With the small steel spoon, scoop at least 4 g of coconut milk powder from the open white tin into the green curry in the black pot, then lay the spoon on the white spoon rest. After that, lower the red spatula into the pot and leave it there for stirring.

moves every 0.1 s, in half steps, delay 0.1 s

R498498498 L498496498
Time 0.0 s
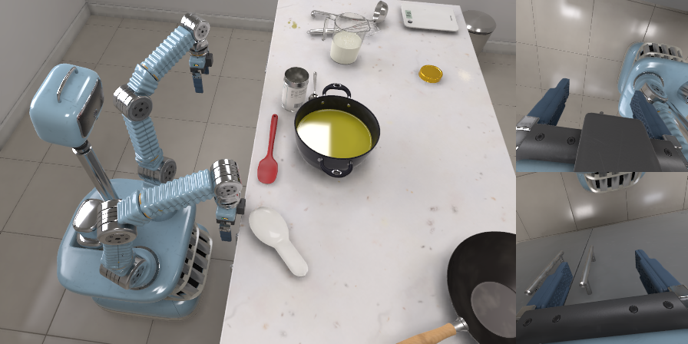C555 R486748376500600500511500599094e415722361 L453743519500600500489500401094e404720468

R498492498 L498492500
R498480500e500482500 L498480500e500482500
R498464500e500464500 L498464500e500464498
R498448500e500454500 L498448498e500454500
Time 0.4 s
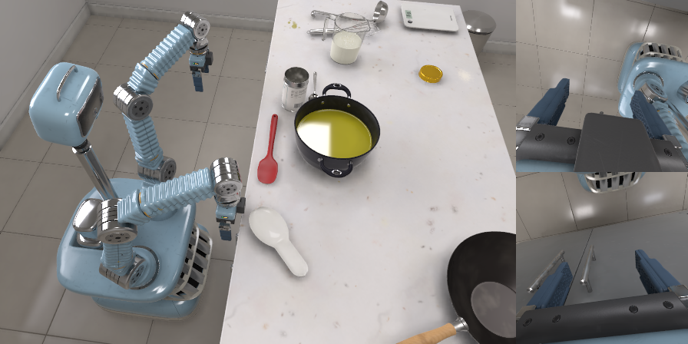C555 R486745376500600500511500599094e415719362 L453739520500600500489500401094e404717469

R498440498e507456505 L498440498e503454506
R500446498e504456504 L498446498e500456504
R500452498e502456502 L498452500e500456502
R498454500e500456500 L498454500e500456500
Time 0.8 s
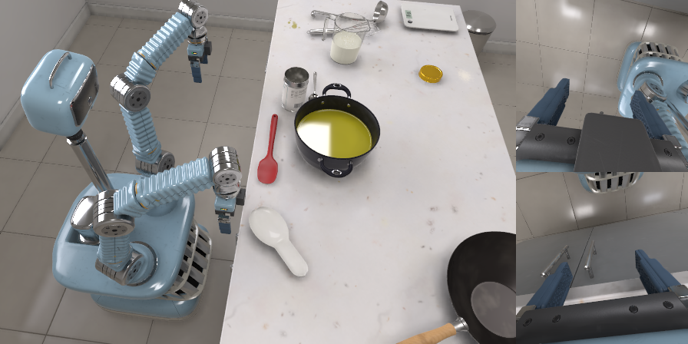C555 R486734376500600500511500599094e415710362 L453728519500600500489500401094e404708469

R498454500e500456500 L498454500e500456500
R498462500e496456496 L498462498e498456496
R498474498e493460495 L500472498e497462492
hold
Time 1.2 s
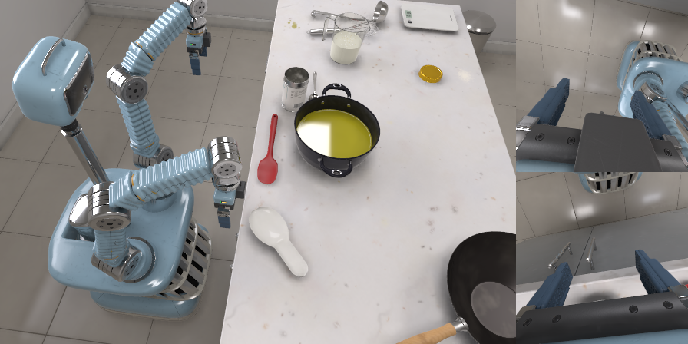C555 R486727376500600500511500599094e415701362 L453721519500600500489500401094e404699469

R498496498
hold
hold
hold
L514494501501514492460
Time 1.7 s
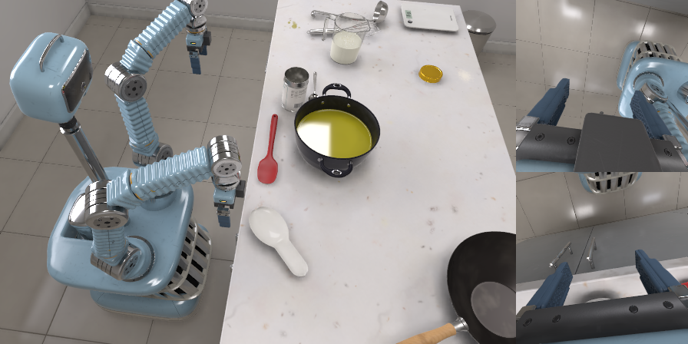C555 R486727376500600500511500599094e414700361 L453721519500600500489500401094e404698468

L530490503503528486460
L541488504502534482460
L541490504502534480460
L540488502502534480460
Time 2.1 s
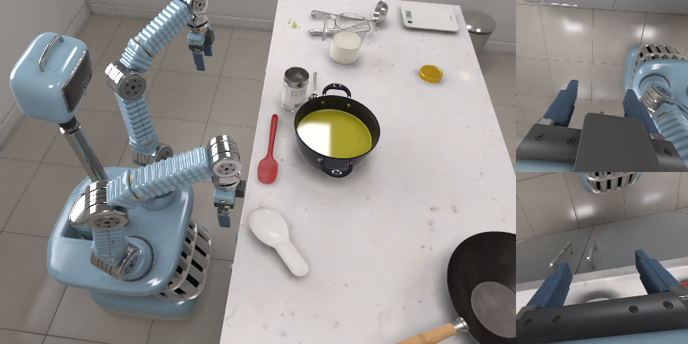C555 R486727376500600500511500599094e415700362 L460719520510600500471503404056e403698472

L542486500502534480474
L544488502502534482500
L544488502502532480500
L544486500502532480500
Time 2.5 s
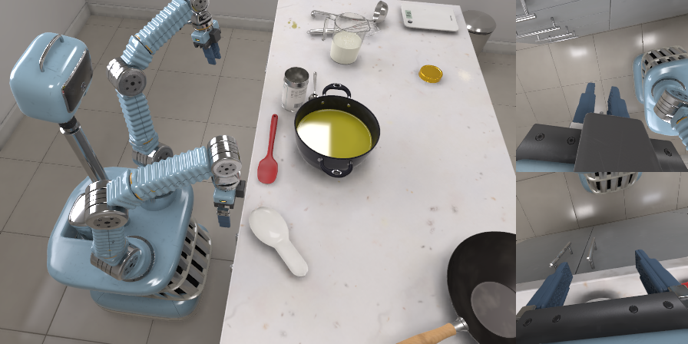C555 R486727376500600500511500599094e415700361 L469718521523597498449510414023e403699477

L546486497504532480500
L548486497504534480500
L548486497504534480500
L550486497504532480500
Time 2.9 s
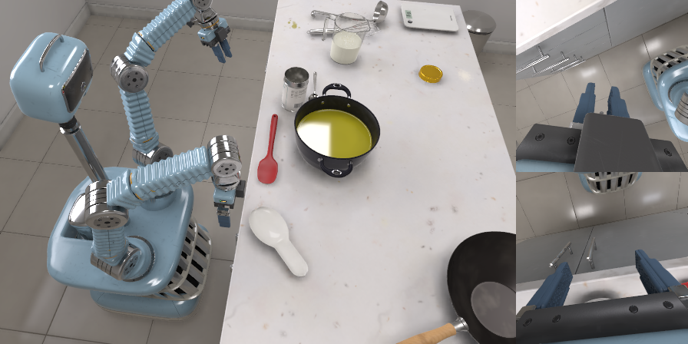C555 R486727376500600500511500599094e414700361 L478716520534594494435518427023e404700480

L552486495504532480500
L552486493504532478500
L556486494504532478500
L558488492504532478500
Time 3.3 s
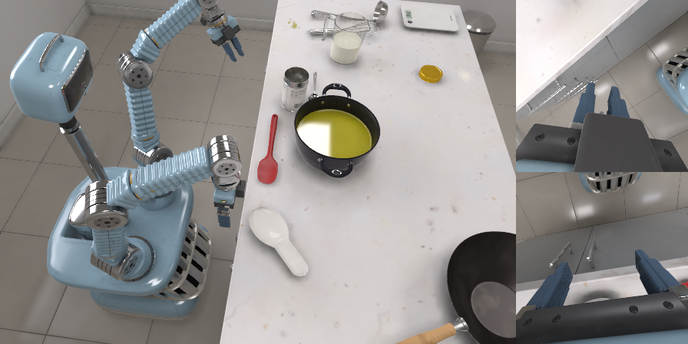C555 R486727376500600500511500599094e414700361 L490713520546588486422532446023e408701487

L561490492504532478500
L561492490504532478500
L563492490506532477500
L567494487506532477500
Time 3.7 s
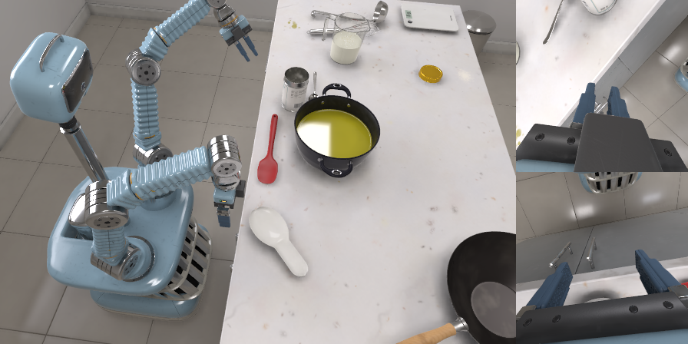C555 R486727376500600500511500599094e414700361 L503712518554581476418546466023e414703493

L571494483506532477500
L576498480506530477500
L580500476508530477500
L582502474510530477500
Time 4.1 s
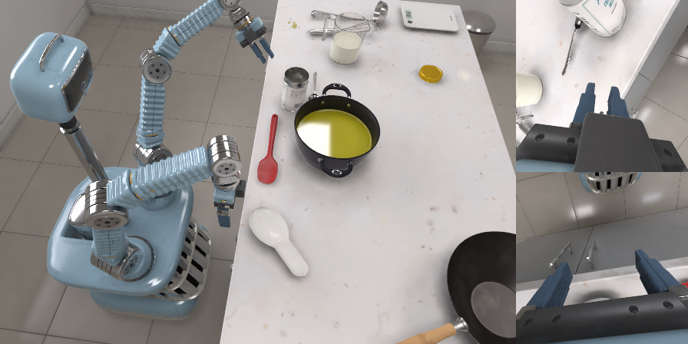C555 R486727376500600500511500599094e414700361 L518712515560573467420559487023e424707499

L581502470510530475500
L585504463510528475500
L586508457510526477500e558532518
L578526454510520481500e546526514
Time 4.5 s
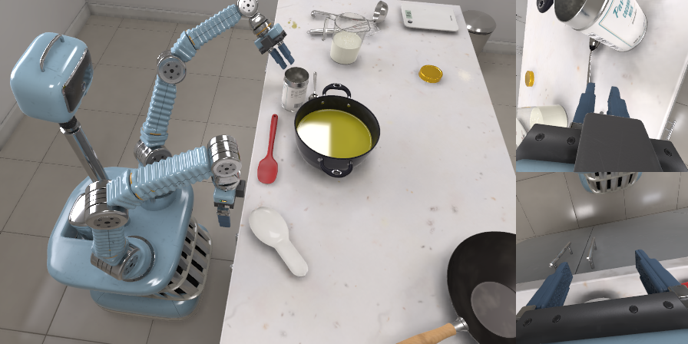C555 R486727376500600500511500599094e414700361 L536714508563566459431572508023e436713503

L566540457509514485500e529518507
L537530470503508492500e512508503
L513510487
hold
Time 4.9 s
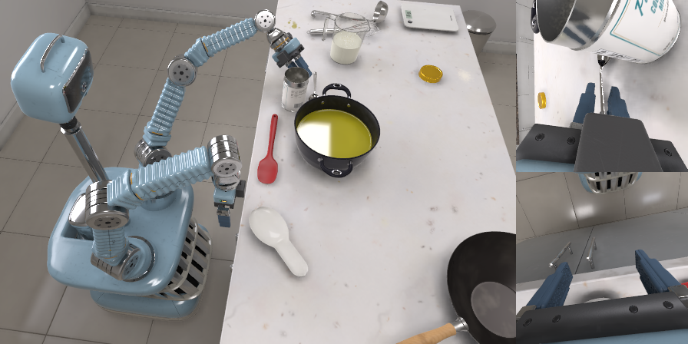C555 R486727376500600500511500599094e414700361 L548720501564562455438577517023e440715504

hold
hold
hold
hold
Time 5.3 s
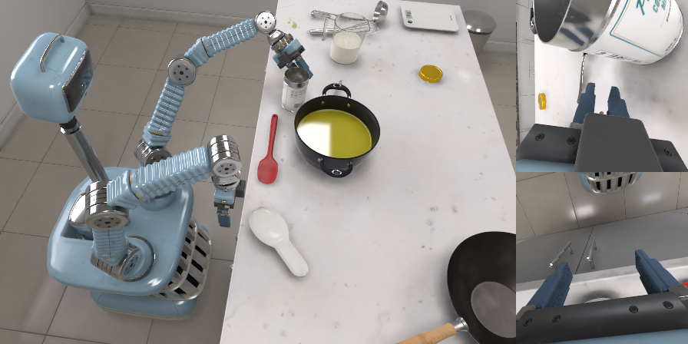C555 R486727376500600500511500599094e414700361 L548720501565562455438577517023e440715504

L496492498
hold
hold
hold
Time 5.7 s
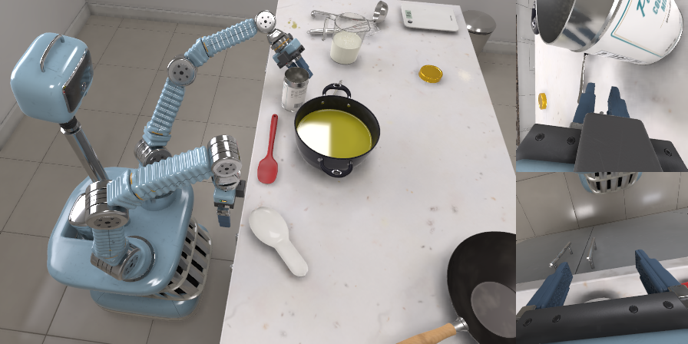C555 R486727376500600500511500599094e414700361 L548720501565562455438577517023e440715504

L520484494497504490500
L543476490494506480500
L557484484498504480500
L556500480505502487500
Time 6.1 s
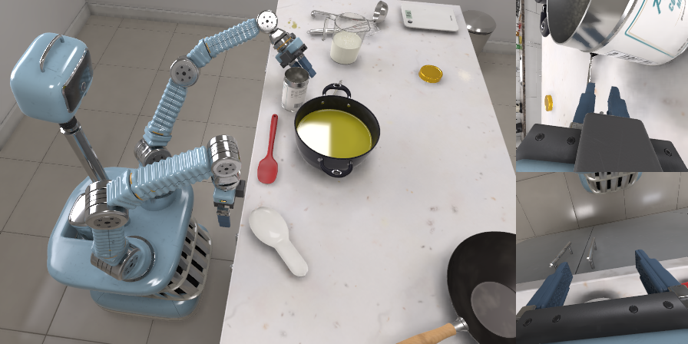C555 R486727376500600500511500599094e414700361 L552718501567557453443581517023e443717505

L554510475509500493500
L549518471512500497500
L530510479
hold
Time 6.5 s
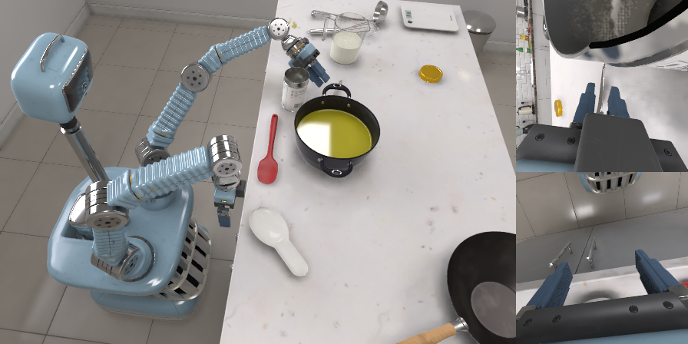C555 R486727376500600500511500599094e414700361 L564721495570556455448583522023e454722502

hold
hold
hold
L509506491500500498500
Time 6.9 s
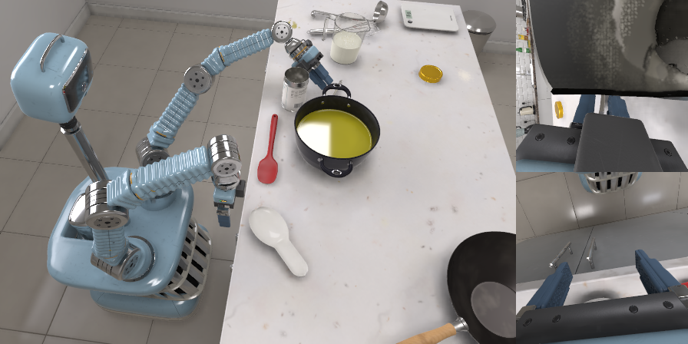C555 R486727376500600500511500599094e414700361 L565721495570556456448583522023e454722502

L522514484500502498500
L530520479
L528518479500504500500
L522510482
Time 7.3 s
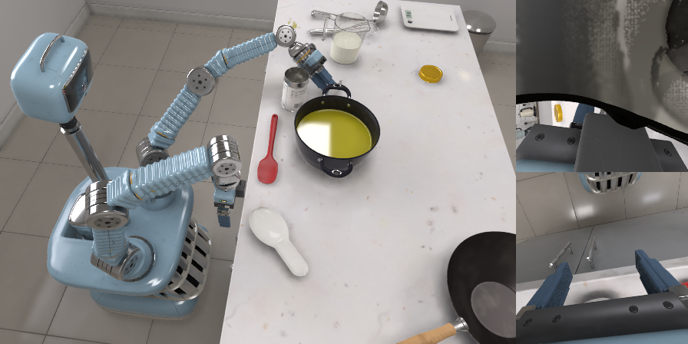C555 R486727376500600500511500599094e414700361 L570724492570555455449583523023e459725501

L519506484
L515502484
L513504487
L511504491
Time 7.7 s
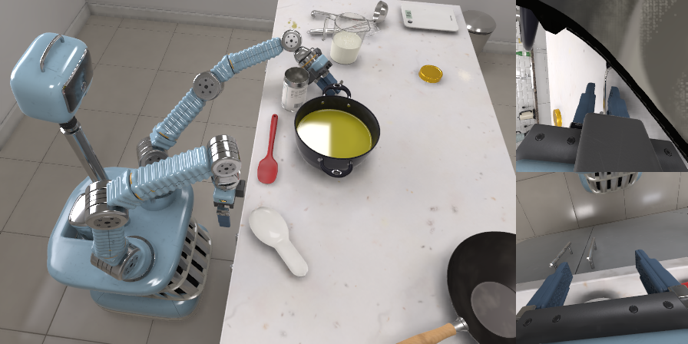C555 R486726376500600500511500599094e414700361 L573725490570555454450583523022e463728499

hold
L504504496
hold
hold
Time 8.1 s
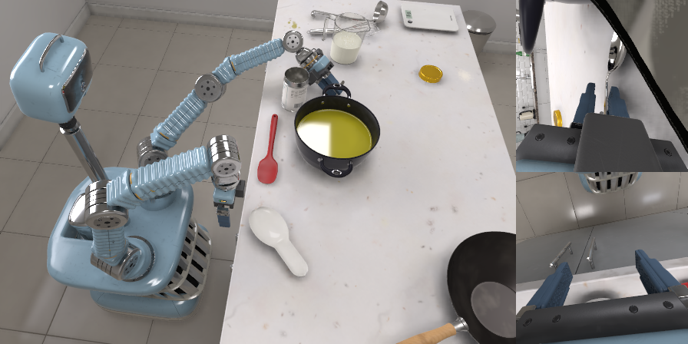C555 R486727376500600500511500599094e415700362 L574726489570555454449583523022e464728498

L504504496500500500478
hold
hold
hold
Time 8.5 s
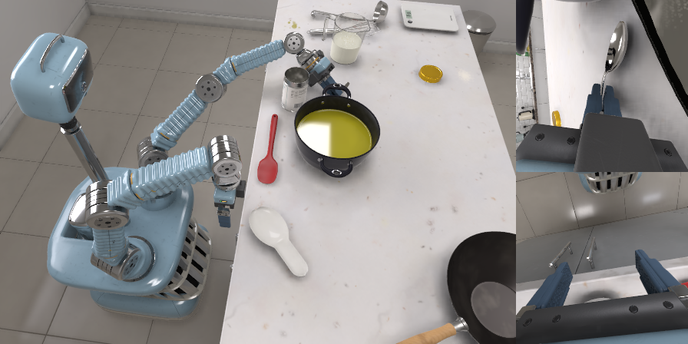C555 R486727376500600500511500599094e415700362 L575726489570555454450583523000e464729498

hold
hold
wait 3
L493494493506502497514
L493492489510502497500
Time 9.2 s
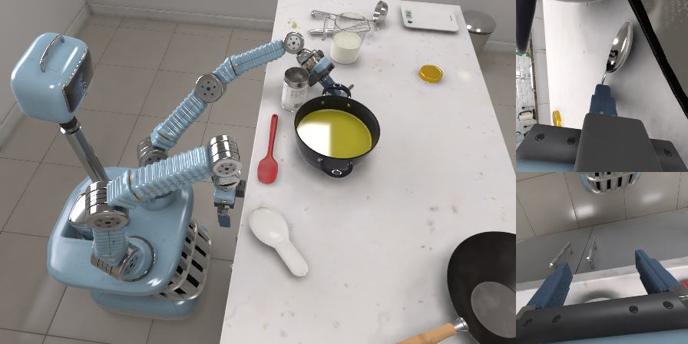C555 R486727376500600500511500599094e414700361 L574727489570555454450583524000e463728498

L499492486
L509498485
L511500487
L511500489
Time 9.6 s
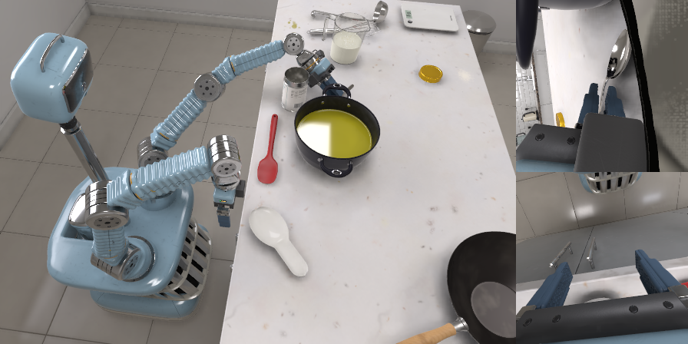C555 R486727376500600500511500599094e414700361 L575726486570557456450582527014e464728496

L505496491500500498500
hold
hold
hold
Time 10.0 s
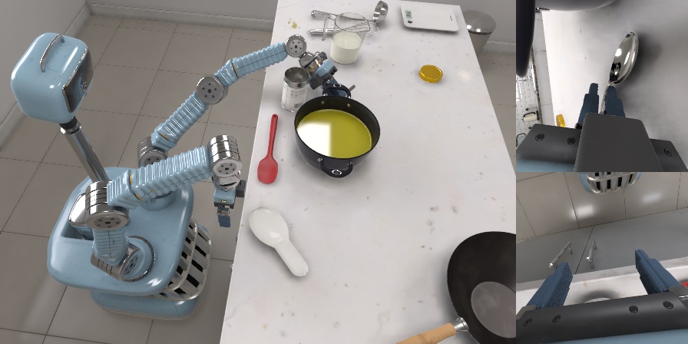C555 R486727376500600500511500599094e414700361 L577726485570556456451583527014e465728496

L498496498500500500486
hold
hold
hold
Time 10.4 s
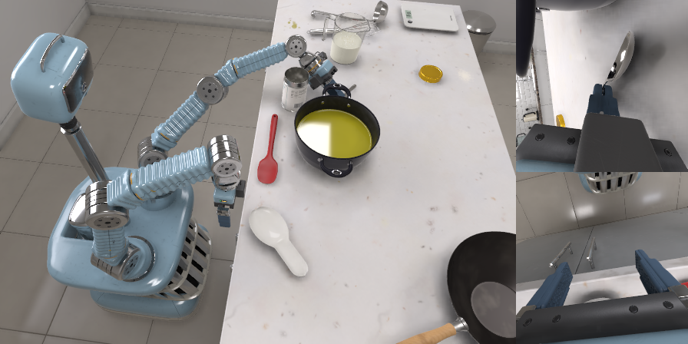C555 R486727376500600500511500599094e414700361 L577726485570556456451583527002e465729496

hold
hold
R498482500501492494460 L494476517497498492500
R496466502505482487460 L490456537493494487500
R494458505504478483460 L476440557486490483500
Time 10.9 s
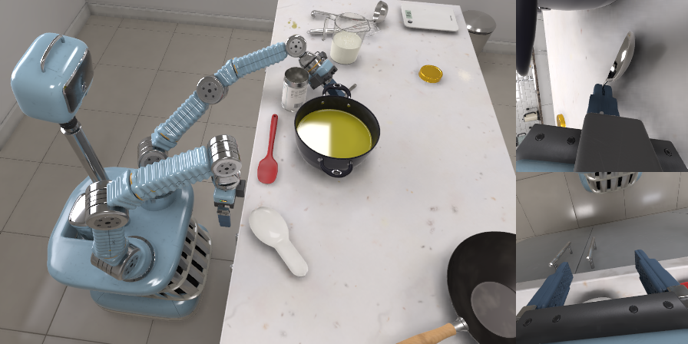C555 R486725376502600501508499600079e413700360 L576724488572553456453585526002e463728498

R496460502504478483463 L467434568480486486500
R498460504504480483500 L455430569473484493500
R500462502505480485500 L448430560468484499500
R500462502505478485500 L440432546466486503500
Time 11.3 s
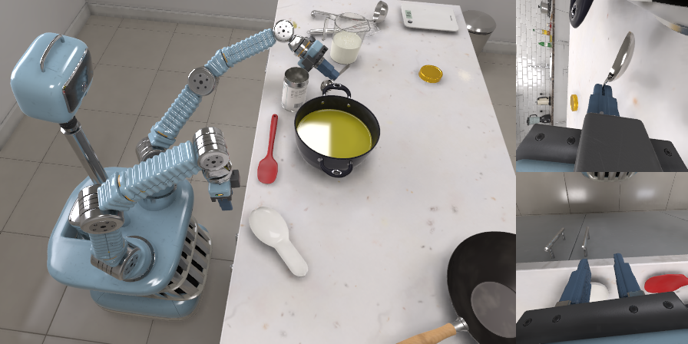C555 R486717377513599505492496600034e411700358 L569711501580541456458590507002e454724504

R498462502504478483500 L435430535464490506500
R498464502504478483500 L435428515464496506500
R500466502504478483500 L436426500462500506500
R502466500504480483500 L438428478464506506500
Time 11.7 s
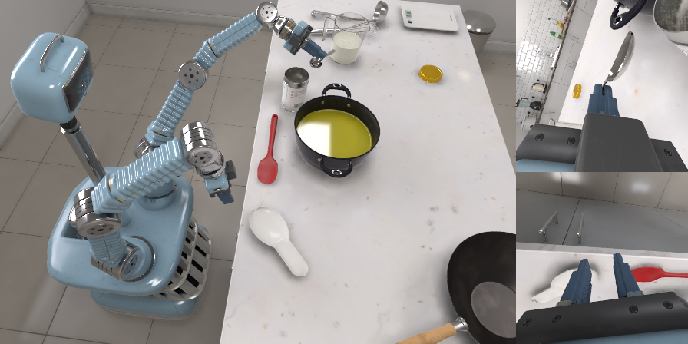C555 R486710378523597511476495597034e410700355 L557697507582532452455587482002e446720506

R502466502502480484500 L438428462466512505500
R502468502502480484500 L442432444468518505500
R502468502502478484500 L447440433470524505500
R502468502502478484500 L450446421474528505500
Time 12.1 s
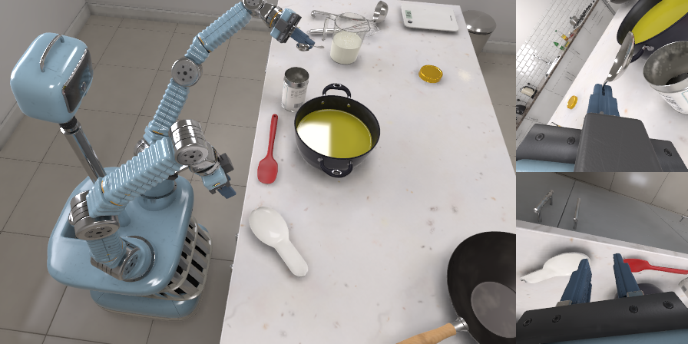C555 R487703379532593517461497592034e409700354 L545684499575522438449579466002e443717506

R504470504502480484500 L451450416478530504500
R504470502502480484500 L453456412480532504500
R504470502502478484500 L455462410482534506500
R506472503502478484500 L459468410484534506500
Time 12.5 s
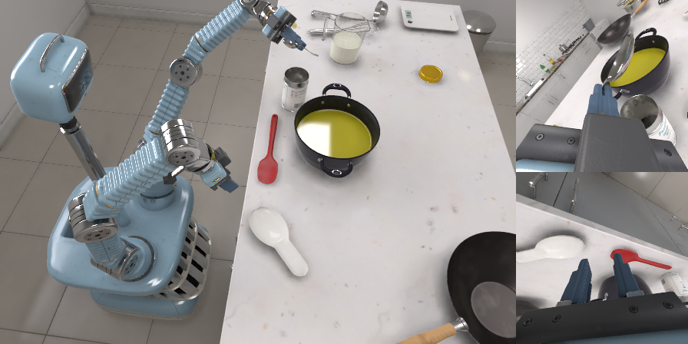C555 R488697379539589523448501585034e409700352 L535675482560514421439572466002e443716503

R506474503502480484500 L459472410484534506500
R506472503502480482500 L457474410486536505500
R506472503502480482500 L455476410488536505500
R508474503500480482500 L457480410490536505500
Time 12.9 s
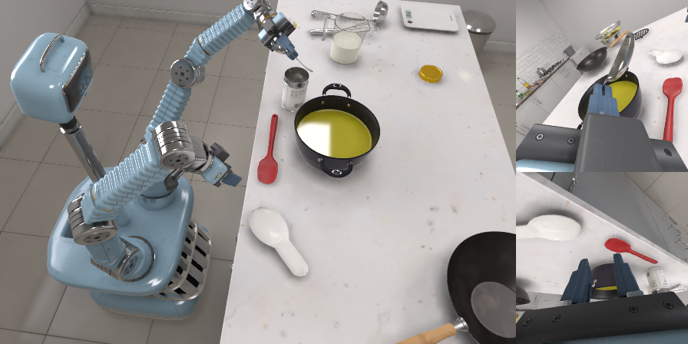C555 R490692380546583531436507576034e408700351 L527669463538507408429566476002e446716500

R508476503500480482500 L457482412490536505500
R508476503500480482500 L455482414490536505500
R508476503500480482500 L455484414490538505500
R509476505500480482500 L453488416491536507500
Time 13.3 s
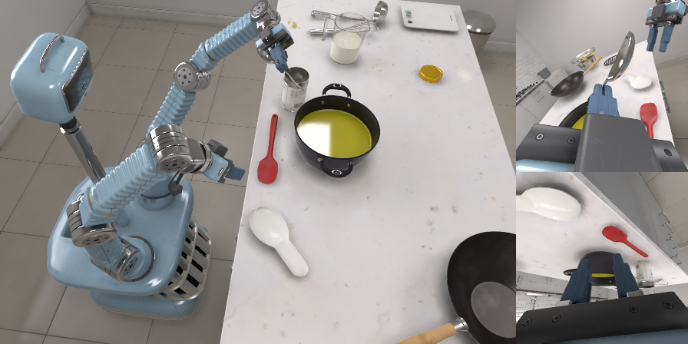C555 R492687381551577538427515566034e409700350 L518666445513501401422562491002e451717495

R509476505502480482500 L456490418491536509500
R507476505502482482500 L454490420491536509500
R506478503500482482500 L456490420491536511500
R507480505500480482500 L456492424491534511500
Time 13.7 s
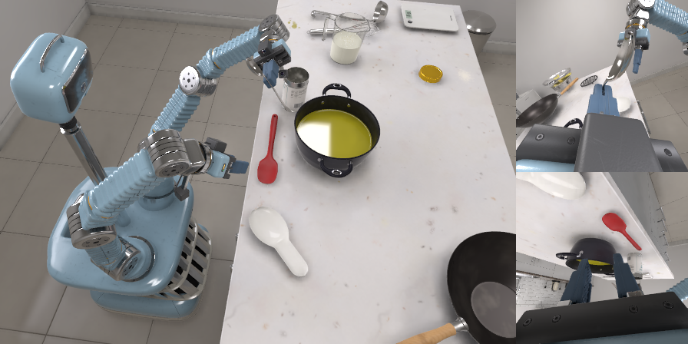C555 R494683382554571545421525556034e409700349 L510665428487495401418557508002e456718490

R505478506500480480500 L460494426491534513500
R505478506502480480500 L463496429491532515500
R502480504502482482500 L467498433492532519500
R500480504502482482500 L474498438490530521500
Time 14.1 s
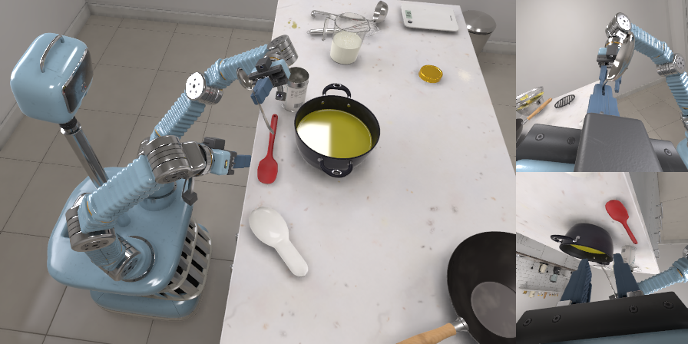C555 R496679384556563554418536545034e408701347 L502664413465486407416549524002e462720484

R501480506500482482500 L478498446490526521500
R503486512500482484500 L486498465493516513500
R508494519501484486500
R515504527503486488500
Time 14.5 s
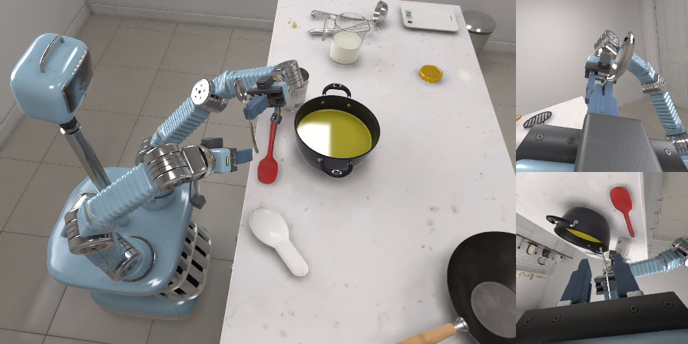C555 R497677385556556561418545534034e408701346 L499664404453477415416541535002e465722480

R519512532503490490500
R514510523501494494500
hold
hold
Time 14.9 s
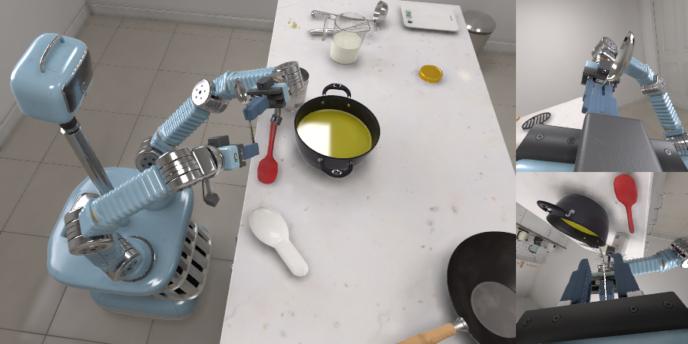C555 R500679390555552565418550530034e408701345 L499664404453477415416541535002e465722480

hold
L498498500500500502500
R496496500
R496494500 L498496500500500500500
R496494500
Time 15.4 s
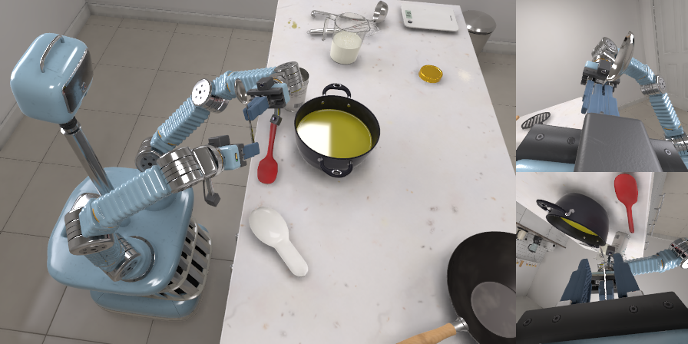C555 R500679390555552565418550530034e408701345 L499664404453476415415540535002e465722480

hold
hold
R507508511492500503500
R518520522486502505500
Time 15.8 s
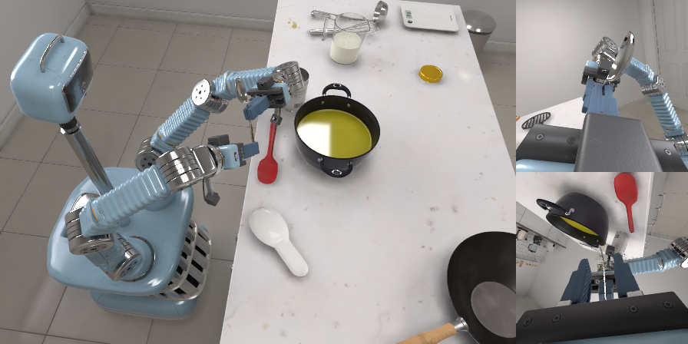C555 R500678390555552565418550529034e409701347 L499664404453476415416541535002e465722480

R525526530
R521522524
R511510513
R503502506
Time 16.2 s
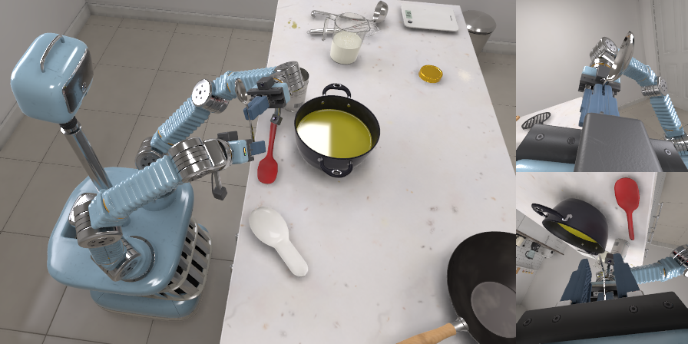C555 R505683395554557562417549527034e412701350 L499664404453476415416541535002e465722480

hold
R496498500498500500500
hold
R498496500500500500500
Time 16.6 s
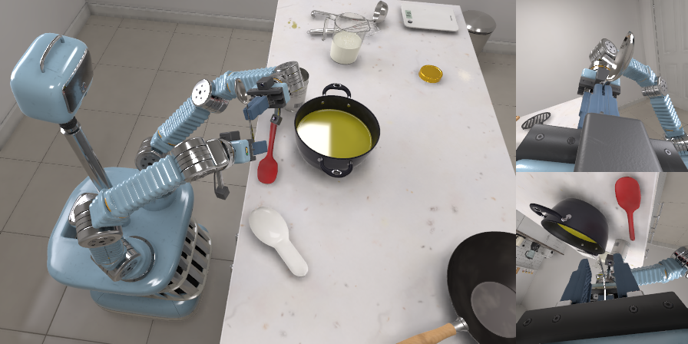C555 R505684396554558561417549527034e412701350 L499664404453476415416541535002e465722480

hold
hold
R498498500500500500466
hold
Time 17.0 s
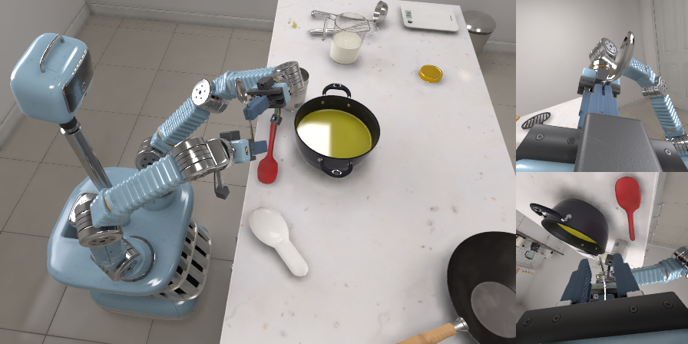C555 R505684396554557561417549527025e412701350 L499664404453476415416541535002e465722480

hold
hold
hold
hold
hold
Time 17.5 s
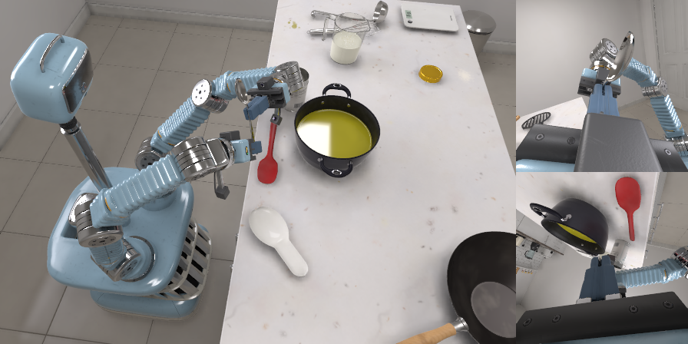C555 R505684396554557561417550527002e412701350 L499664404454476415415540535002e465722480

hold
L496498500500500500532
hold
hold
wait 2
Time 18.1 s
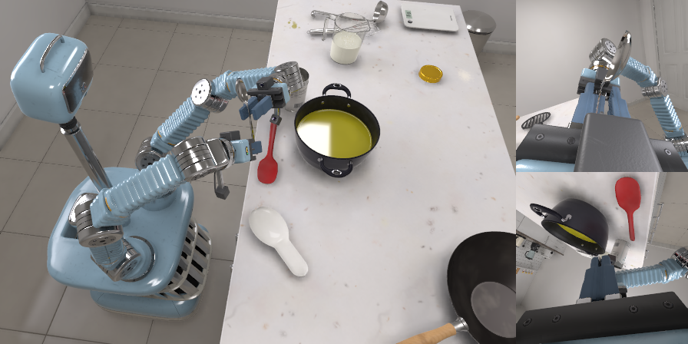C555 R505684396554557561417549527002e412701350 L499664404454476415415540535034e465722481

hold
L508504519
L526514556502498498500
L527514588506490499500
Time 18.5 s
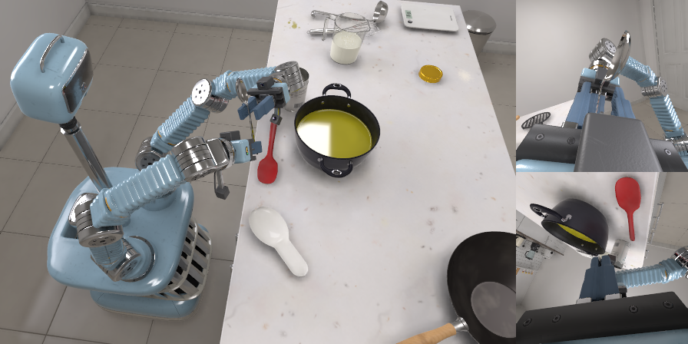C555 R505684396554557561417549527002e412701350 L500665407454476415415540535034e466723482

L508502600514480501500
R503494512493502495500 L484490602516472502500
R519490530484506483500 L478490603517468506500
R533488549478508476500 L482500602513468511500
